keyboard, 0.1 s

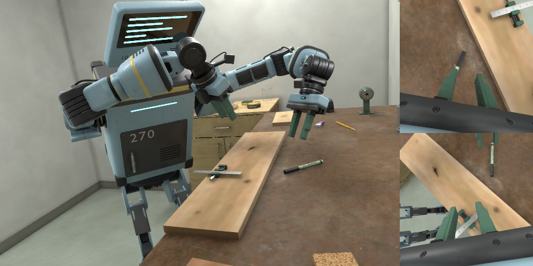R 55 172 877, 37 87 33, 56 7 -83, 34. L 259 268 911, -42 87 -26, -53 -1 84, 34. Camera 370, -3 24 97, 99 14 0

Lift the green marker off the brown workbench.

R> d6 f2 w4 e3 l2 L> d12 f8 s2 e3
